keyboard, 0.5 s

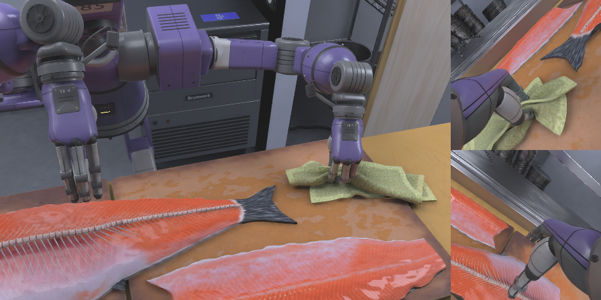R -193 491 509, 0 100 0, 29 0 -96, 96, tips 15 -12 123, 21 106 124, 4 106 125, -13 107 122. L 269 692 706, 0 100 0, 4 0 100, 4, tips 15 -32 124, 21 -52 126, 2 -50 125, -13 -48 122. Camera 725, 3 66 75, 100 -4 0

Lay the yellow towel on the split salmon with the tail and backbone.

L> r15 x4 thumb 0 -3 -1 index -1 3 -3 middle 0 2 0
